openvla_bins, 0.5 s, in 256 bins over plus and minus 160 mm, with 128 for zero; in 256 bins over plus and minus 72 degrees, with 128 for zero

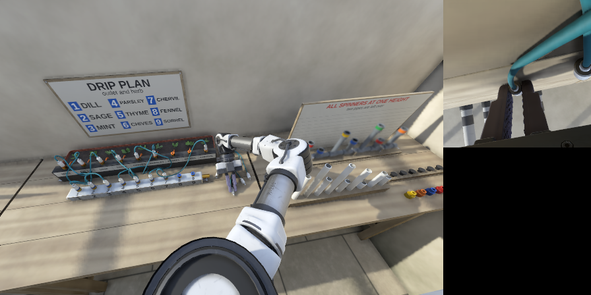R 48 182 718, 16 97 -15, 98 -14 14, 12. Base. Head -9 46. Camera 661, 0 -69 -72

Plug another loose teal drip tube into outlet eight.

95 83 89 165 124 134 1 128 128 128 128 128
